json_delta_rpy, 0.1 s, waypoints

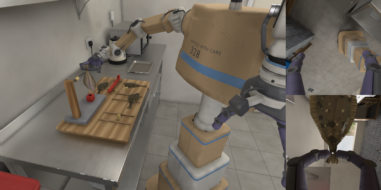R 491 -407 1154, 63 77 -6, -77 63 1, 11, tips 0 -14 130, 0 13 131. L 322 345 1268, 0 0 -100, 0 -100 0, 126, tips 0 75 146, 0 -74 147. Base. Camera 601 453 1531, -38 -75 -54, -89 45 1

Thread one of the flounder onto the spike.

{"right": {"position": {"x": 1.9, "y": -3.7, "z": -5.6}, "rotation": {"roll": 2.0, "pitch": -2.3, "yaw": -0.2}, "grip": 0.00, "thumb": {"thumb_x": 0.0, "thumb_y": 2.2, "thumb_z": -1.4}, "index": {"index_x": 0.0, "index_y": -3.4, "index_z": -2.3}}, "left": {"position": {"x": -0.4, "y": 0.2, "z": 0.1}, "rotation": {"roll": 0.0, "pitch": -0.1, "yaw": 0.0}}, "base": {"forward": -0.1, "left": 0.0, "turn_left": 0.0}}
